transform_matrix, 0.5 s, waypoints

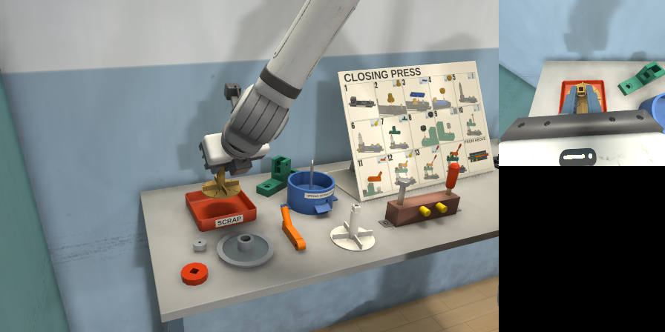R 657 153 108, 65 -37 -67, -50 -87 0, 16. Camera 229 680 408, 51 -76 -40, -83 -56 0
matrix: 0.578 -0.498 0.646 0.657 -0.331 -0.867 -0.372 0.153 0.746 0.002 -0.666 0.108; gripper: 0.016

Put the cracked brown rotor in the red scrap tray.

matrix: 0.578 -0.498 0.646 0.657 -0.331 -0.867 -0.373 0.153 0.746 0.002 -0.666 0.072; gripper: 0.010
